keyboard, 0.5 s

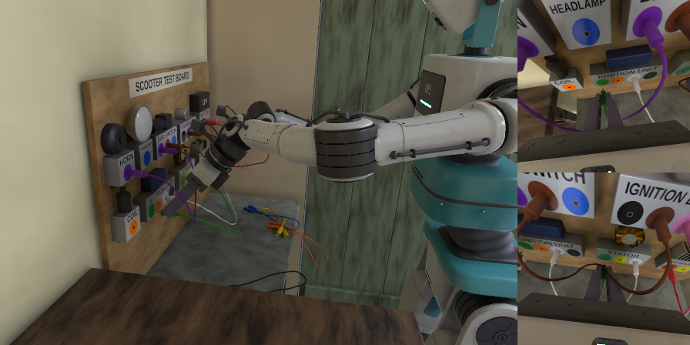R -160 377 1024, -67 73 12, 17 0 99, 12. L -192 380 819, -64 76 11, 17 1 99, 12. Base. Camera 1320, 1 33 95, 100 -3 0

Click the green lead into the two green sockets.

R> a18 f2 w3 x12 L> a17 r1 w5 x12
